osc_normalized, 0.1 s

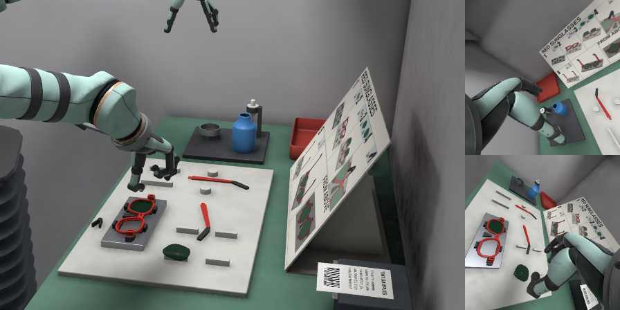R 443 -347 978, 0 1 -100, 83 56 0, 28, tips 13 11 92, 13 68 92, 5 37 62. L 558 33 1155, 0 0 -100, -100 0 0, 81, tips 13 10 103, 18 -89 104, 3 -90 105. Base. Camera 370 -1304 1472, 19 89 -41, 98 -20 3

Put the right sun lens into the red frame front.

[0.055, -0.011, -0.126, -0.004, 0.001, 0.055, 0.20, 0.000, 0.000, 0.000, 0.000, 0.000, 0.000, 0.000, 0.000, 0.000, 0.000, 0.000, 0.000, 0.000, 0.000, 0.000, -1.00, 0.000, 0.000, 0.000, 0.000, 0.000, 0.000, 0.000, 0.000, 0.000, 0.000, 0.000, 0.000]
